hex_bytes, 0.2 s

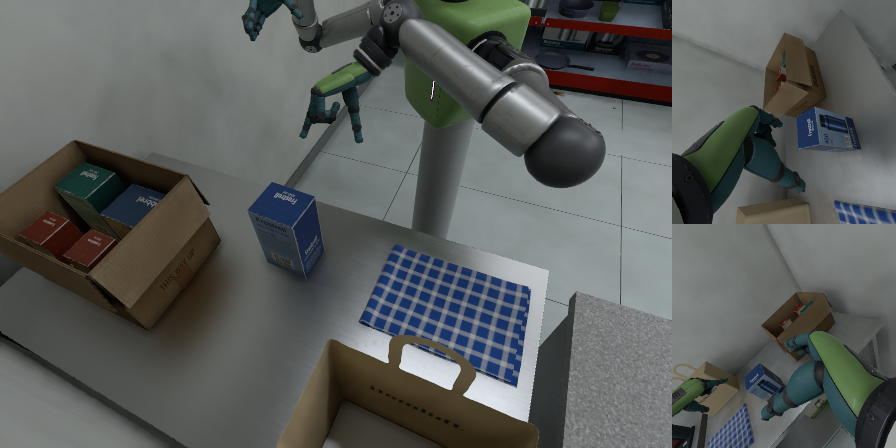R -172 362 919, 26 36 -89, -97 8 -25, 96, tips 15 -12 123, 21 106 124, 4 106 125, -13 107 122, -28 104 102. L -45 447 594, -14 90 -42, 99 11 -9, 64, tips 15 8 124, 15 -100 126, 6 -44 74, -10 -40 66, -21 -39 59. Camera 783, -6 77 63, 100 8 0

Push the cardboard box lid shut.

done
